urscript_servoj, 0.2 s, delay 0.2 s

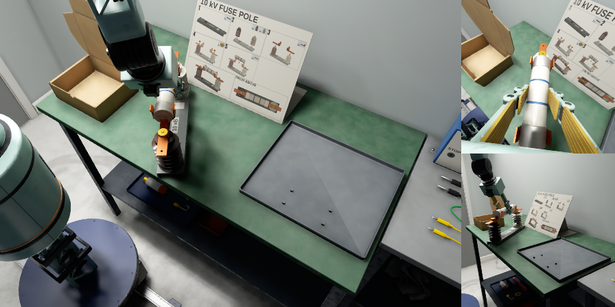R joints 51 31 143 86 32 11, 474 -261 184, 44 30 -85, 56 -83 0, 54. Torso joints 231. Base. Camera -73 -871 918, 49 35 -80, 55 -83 -3
servoj([0.8890, 0.5393, 2.4994, 1.5010, 0.5631, 0.1889])
rq_move(177)
set_torso([0.231])
set_base([0.000, 0.000, 0.0000])

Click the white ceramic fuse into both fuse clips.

servoj([0.8870, 0.5422, 2.4986, 1.5047, 0.5608, 0.1865])
rq_move(154)
set_base([0.000, 0.000, -0.0002])
